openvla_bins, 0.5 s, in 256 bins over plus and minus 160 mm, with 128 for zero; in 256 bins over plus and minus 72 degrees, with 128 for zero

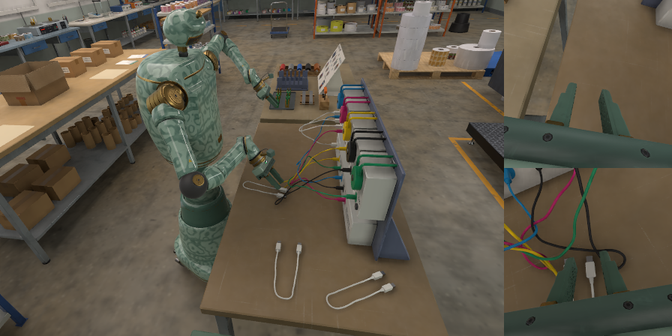R 111 63 1168, 65 73 20, -36 54 -76, 32. L 135 -367 1621, 69 64 33, -17 59 -79, 32. Base. Camera 1674, -5 -81 -58

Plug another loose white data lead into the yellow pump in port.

129 149 143 128 128 128 75 128 128 128 128 128 128 74 128 128 128
